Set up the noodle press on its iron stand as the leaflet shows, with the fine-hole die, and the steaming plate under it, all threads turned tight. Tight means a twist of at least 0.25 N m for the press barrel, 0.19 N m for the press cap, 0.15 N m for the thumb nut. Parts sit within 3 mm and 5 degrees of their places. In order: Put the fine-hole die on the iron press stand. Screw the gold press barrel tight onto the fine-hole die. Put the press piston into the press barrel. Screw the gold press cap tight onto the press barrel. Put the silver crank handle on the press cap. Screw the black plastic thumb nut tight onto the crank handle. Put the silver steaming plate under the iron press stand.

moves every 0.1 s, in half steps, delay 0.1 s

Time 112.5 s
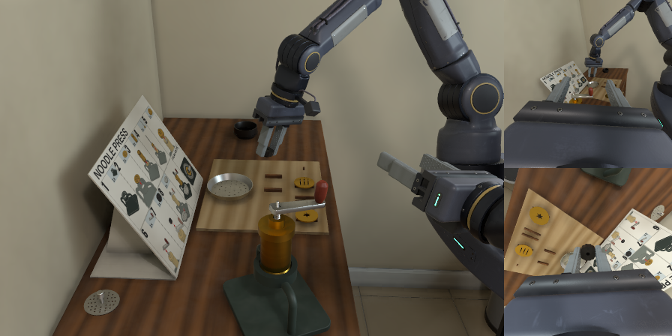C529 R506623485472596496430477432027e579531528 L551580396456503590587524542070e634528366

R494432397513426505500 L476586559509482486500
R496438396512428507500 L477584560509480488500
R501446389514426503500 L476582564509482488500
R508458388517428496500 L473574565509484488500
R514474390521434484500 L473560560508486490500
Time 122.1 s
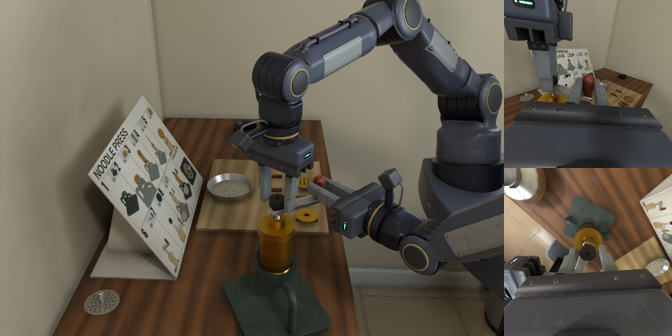C529 R511617425500600499417500555042e565548481 L528612435435500576576500565021e601555349

R501498503499390502500
R501498503499388502500
R504498501500390500500
R503498503502388501500
R501498503499388502500
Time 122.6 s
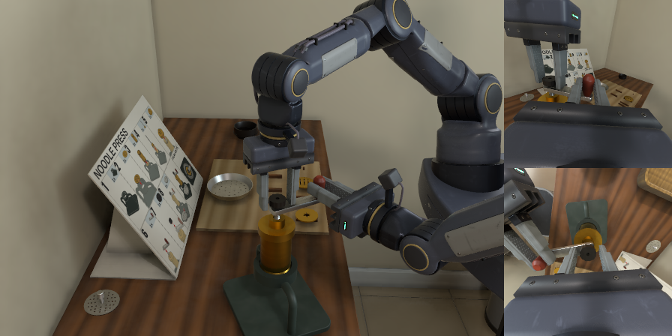C529 R511617425501600500416500446042e561551484 L528612435435500576576500565021e601555349

R501500503500388500500
R501500503500388500500
R504498501500388500500
R503498503499388502500
R501498503499398502500
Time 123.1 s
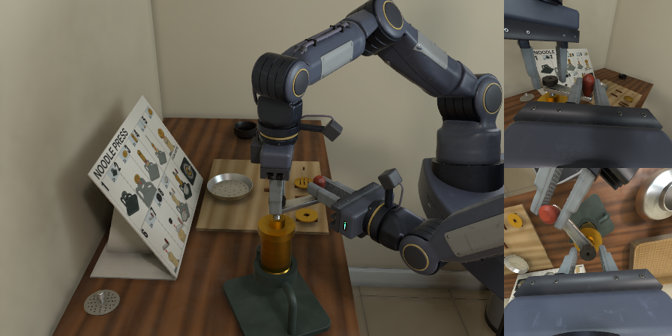C529 R511617425500600500496500400042e559553486 L528612435435500576576500565021e601555349

R501498503500416500500
R501500503500446500478
R501498503500476500500
R503498503
hold
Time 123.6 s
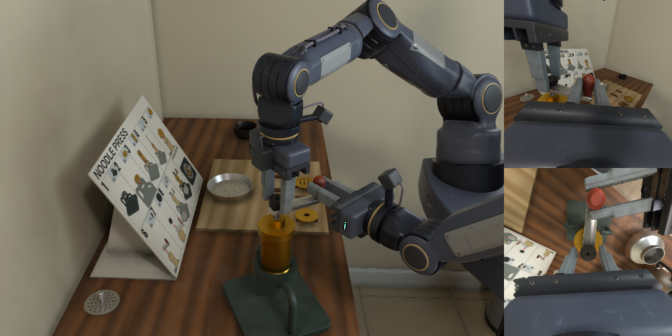C529 R510617425500600500557500418042e557555488 L528612435435500576576500565021e601555349

hold
hold
hold
hold
hold
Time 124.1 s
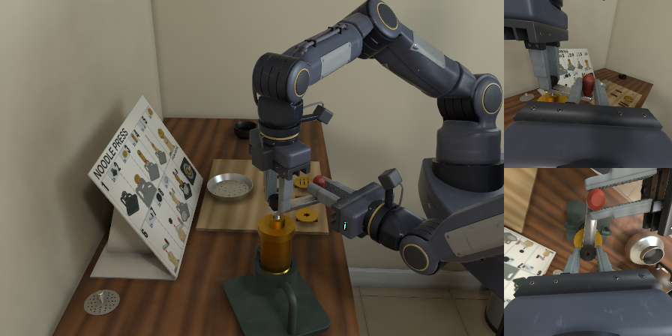C529 R510617425500600500557500418029e557555488 L528612435435500576576500565021e601555349

hold
R501498503500516500500
R501498503500542500500
R503498503499570502500
R503498503499594502500
R501498503500608500500
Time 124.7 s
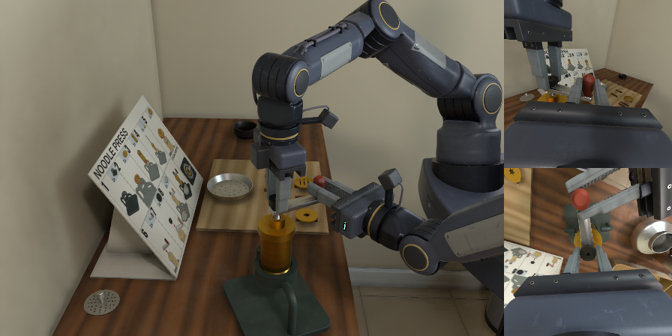C529 R510617425500600500530500405029e558554487 L528612435435500576576500565021e601555349

R501498503500610500500
R503498503500612500500e505496493
R503498503500612500500
R501498503500612500500
R502498501500612500500
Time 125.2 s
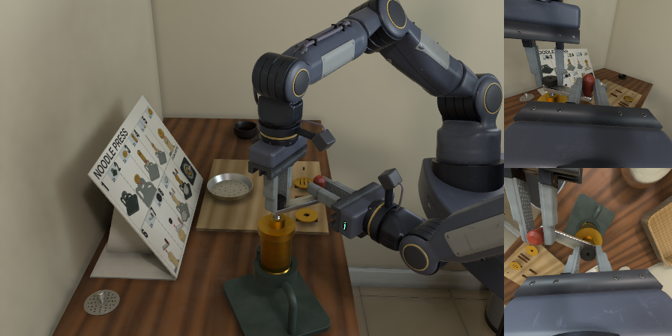C529 R510617425500600500433500425029e561552485 L528612435435500576576500565021e601555349

R503498503500610500500
R503498503500612500500
R503498503500610500500
R503498503500610500500
R503498503500612500500
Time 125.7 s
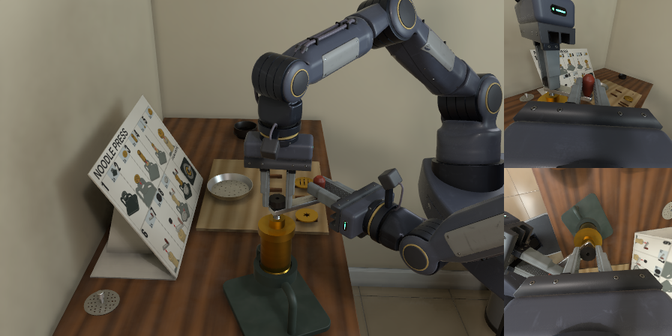C529 R510617425500600500402500521029e564549482 L528612435435500576576500565021e601555349

R501498503500614500500
R501498503500612500500
R503498503500612500500
R503498503500612500500
R503498503500610500500
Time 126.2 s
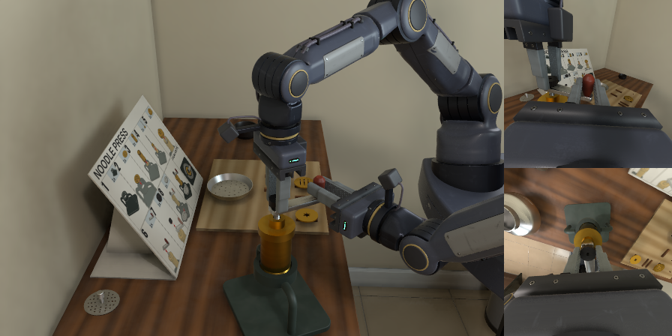C529 R510617425500600500471500596029e568547478 L528612435435500576576500565021e601555349

R502498501500610500500
R503498503498612499500
R503498503498614499500
R501498503500610500500
R502498501500610500500
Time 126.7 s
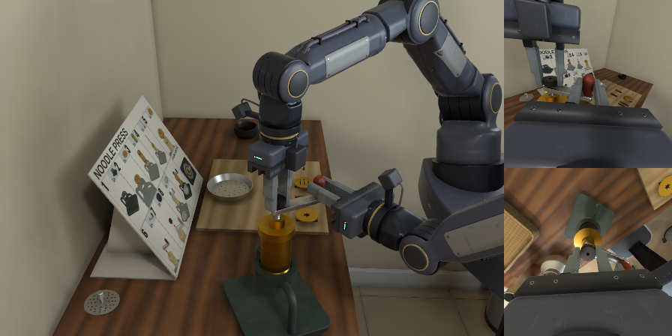C529 R510617425500600499569501572029e571546474 L528612435435500576576500565021e601555349

R503498503500612500500
R503498503500610500500
R503498503500612500500
R503498503500602500500
R503498503500586500500
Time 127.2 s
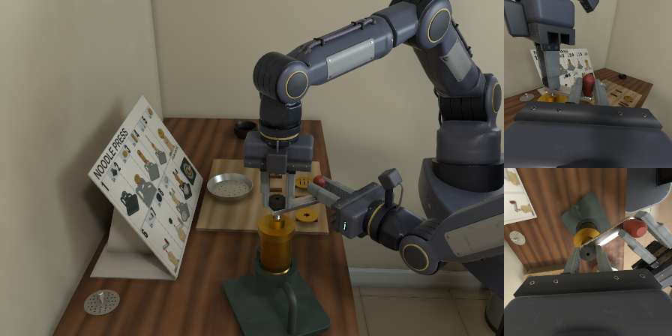C529 R510617425500600500597500476029e575546469 L528612435435500576576500565021e601555349

R501498503500556500500
R501498503500524500500
hold
hold
R503498503500500500513
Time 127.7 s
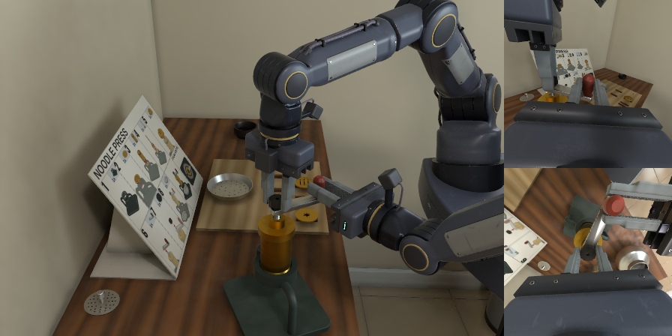C529 R510617425500600500578500437029e576546467 L528612435435500576576500565021e601555349

hold
hold
hold
R502498501500494500500
R502500501500472500500
R501500503500444500500
